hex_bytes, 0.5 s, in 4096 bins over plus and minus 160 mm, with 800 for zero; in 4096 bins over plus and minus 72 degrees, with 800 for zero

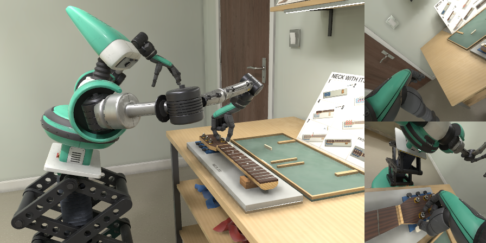R 131 366 1179, 1 100 1, -84 1 54, 13, tips 15 27 124, 15 66 126, 6 44 74, -10 40 66, -21 40 59. L -83 208 1537, 0 100 0, -97 0 -26, 96, tips 15 12 123, 21 -106 124, 4 -106 125, -13 -107 122, -28 -104 102. Base. Camera 432, -1 25 97, 100 5 0

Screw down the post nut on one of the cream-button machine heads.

8027F98097F980759BFCD80386E7F98037B7804800800800800800800800800800800800800800800800000800800800800800800800800800800800800800800800800800800
